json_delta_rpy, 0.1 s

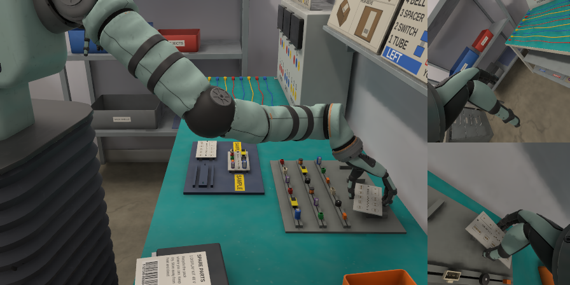R 146 -791 36, -1 -3 -100, -14 -99 3, 55, tips 13 6 105, 18 73 106, 3 74 106. L 554 82 255, 0 0 -100, -100 0 0, 81, tips 13 10 103, 18 -89 104, 3 -89 105. Base. Camera -636 -629 511, 88 22 -42, 23 -97 -2

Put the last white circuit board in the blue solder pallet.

{"right": {"position": {"x": 0.3, "y": 3.6, "z": 9.4}, "grip": 0.49}}
